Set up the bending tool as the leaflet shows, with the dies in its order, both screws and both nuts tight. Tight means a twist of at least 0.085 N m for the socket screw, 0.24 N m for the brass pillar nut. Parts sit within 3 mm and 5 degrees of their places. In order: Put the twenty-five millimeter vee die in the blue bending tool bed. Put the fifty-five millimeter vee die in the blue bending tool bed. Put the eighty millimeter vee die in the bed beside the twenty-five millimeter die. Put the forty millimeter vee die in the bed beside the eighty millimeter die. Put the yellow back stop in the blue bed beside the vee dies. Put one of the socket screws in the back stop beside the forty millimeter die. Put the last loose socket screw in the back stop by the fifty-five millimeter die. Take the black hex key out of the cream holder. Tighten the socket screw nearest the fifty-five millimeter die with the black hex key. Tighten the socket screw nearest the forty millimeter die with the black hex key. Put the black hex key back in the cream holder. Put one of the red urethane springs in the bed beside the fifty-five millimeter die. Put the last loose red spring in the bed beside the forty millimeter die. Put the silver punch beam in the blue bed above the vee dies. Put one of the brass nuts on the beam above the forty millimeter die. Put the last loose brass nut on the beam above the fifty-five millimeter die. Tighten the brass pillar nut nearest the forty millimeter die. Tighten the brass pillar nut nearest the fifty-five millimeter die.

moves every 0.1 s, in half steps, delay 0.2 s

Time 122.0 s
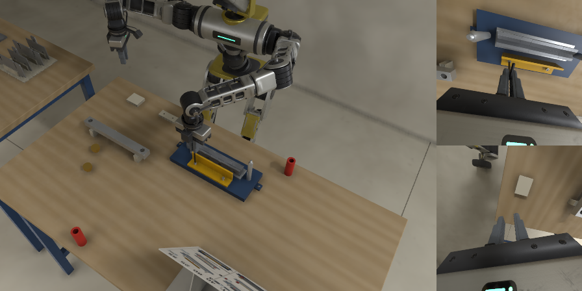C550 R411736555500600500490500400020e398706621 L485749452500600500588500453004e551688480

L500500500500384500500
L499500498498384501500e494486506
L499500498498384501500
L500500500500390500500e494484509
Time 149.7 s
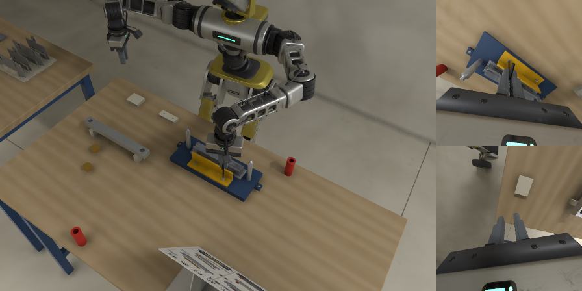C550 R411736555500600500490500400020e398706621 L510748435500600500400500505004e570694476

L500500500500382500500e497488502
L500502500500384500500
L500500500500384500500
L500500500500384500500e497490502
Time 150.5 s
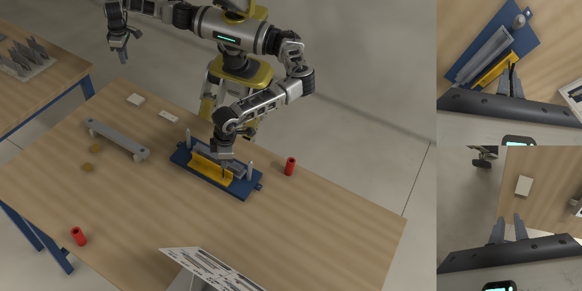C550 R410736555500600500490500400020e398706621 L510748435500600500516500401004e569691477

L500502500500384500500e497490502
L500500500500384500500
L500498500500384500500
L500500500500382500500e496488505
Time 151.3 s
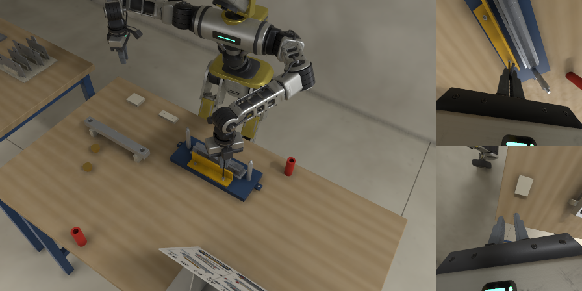C550 R410736555500600500490500400020e398707621 L510749436500600500593500538004e568687478

L500500500500390500500e494486506
L500500500498404501500
L500500500498444501500
L500500500500482500500
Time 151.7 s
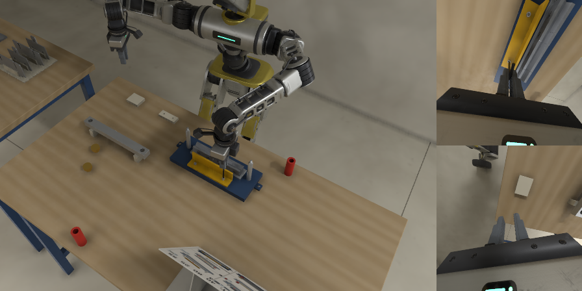C550 R411736555500600500490500400020e398706621 L510749435500600500541499591004e567684479

L500500500
hold
L500500500500500500500
L500502500
L501506502
L501508502
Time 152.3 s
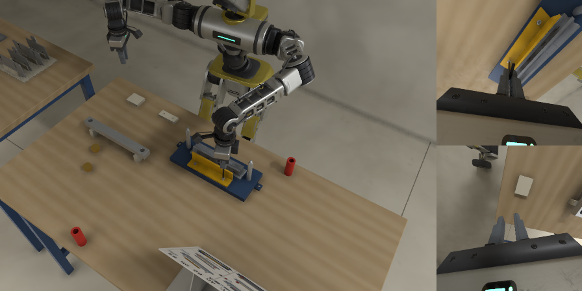C550 R410736555500600500490500400020e398706621 L510749435500600500517500599004e567683479

L502508499500506500500
L500508500500542500500
L500504500502574499500
L500502500502554499500e499504498
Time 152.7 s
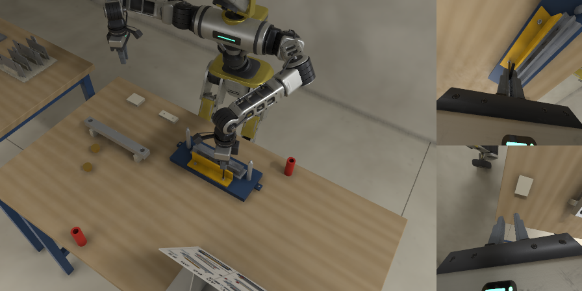C550 R411736555500600500490500400020e398706621 L510750436500600499519501598004e567684479

L500502500501520502500
hold
L500502500500500500500
L500502500500508500500
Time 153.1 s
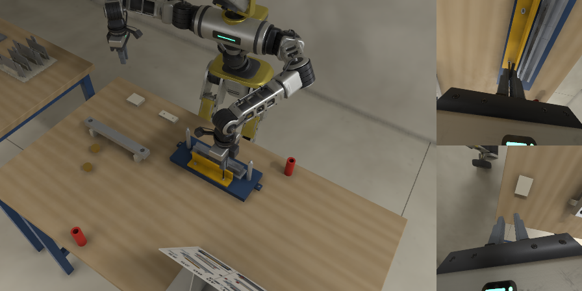C550 R411736555500600500490500400020e398706621 L510750435500600500552500585004e567685479

L500502500500548500500
L500502500500592500500
L500502500500612500500e502510496
L500502500500616500500
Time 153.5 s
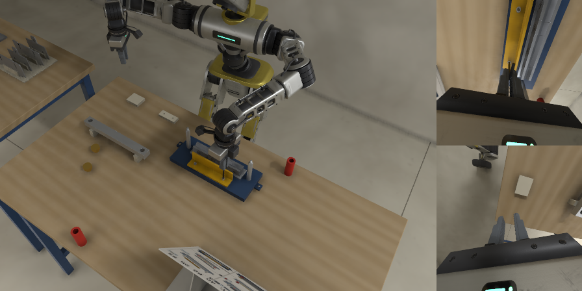C550 R411736555500600500490500400020e398706621 L510750436500600500566500575004e568686478

L500502500502618499500
L500502500502618499500e501510497
L500502500500616500500
L500502500500616500500
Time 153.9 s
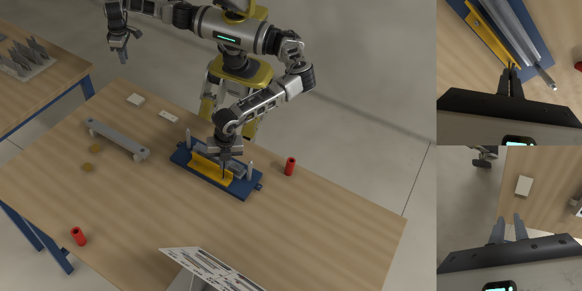C550 R411736555500600500490500400020e398706621 L510750436500600499600500509004e569689477

L500502500500616500500e499510496
L500502500500616500500
L500502500500616500500
L500502500502616499500e499508498
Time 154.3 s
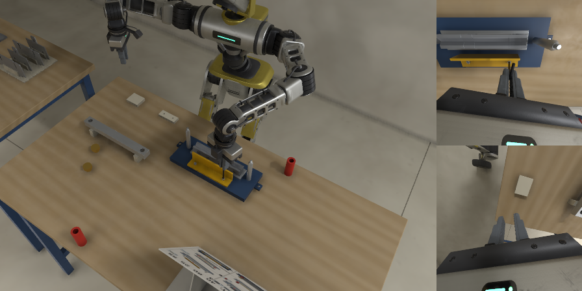C550 R411736555500600500490500400020e398706621 L510750435500600500561500421004e569691477

L500502500502618499500
L498502501500618500500
L498502501500616500500e502506499
L498502501500616500500
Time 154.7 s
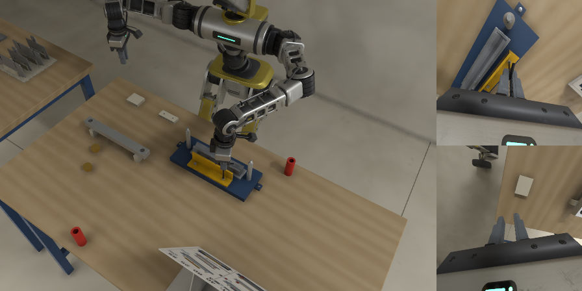C550 R411736555500600500490500400020e398707621 L510750435500600500488500401004e570693476

L500502500500616500500
L500502500503616501500e502508499
L500502500503616501500
L498502501500618500500e499504498
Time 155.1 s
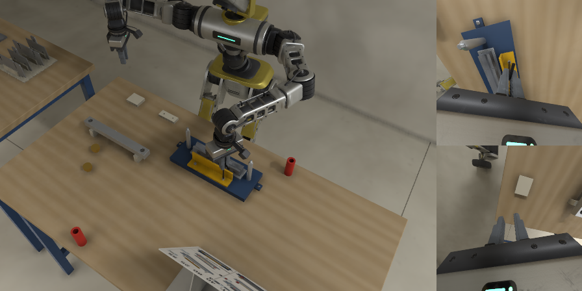C550 R410736555500600500490500400020e398707621 L510750435500600499410500457004e570695476

L498502501500618500500
L500500500500608500500
L500492500501560502500
L500486500501504502500
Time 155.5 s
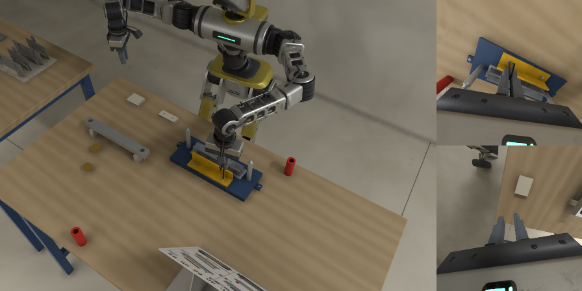C550 R411736555500600500490500400020e398706621 L510751435500600499406501534004e570696476

L500484500500452500500e497484502
L500494500500416500500e497486502
L500500500500396500500
L500502500500388500500
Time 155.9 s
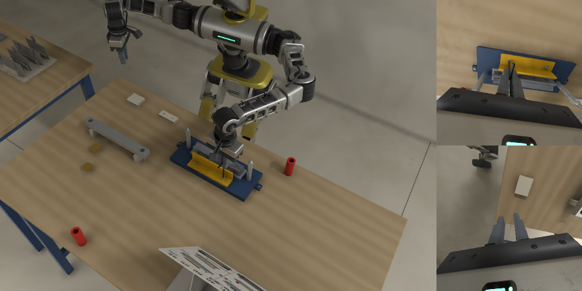C550 R411736555500600500490500400020e398706621 L510748436500600500415500553004e570695476

L500500500500384500500e498490501
L500500500500382500500
L500498500500384500500
L500502500500384500500e499492503
